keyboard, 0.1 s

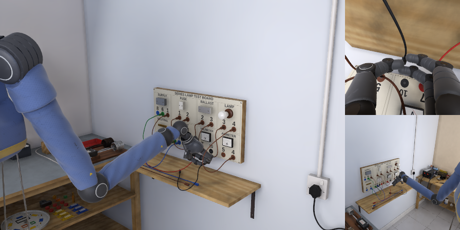R 159 678 1738, 49 79 36, -73 16 66, 0, tips 0 -8 158, 15 17 164, -15 1 158. Base. Camera 1577, 0 24 97, 100 1 0

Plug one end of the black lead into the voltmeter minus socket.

> r1 w1
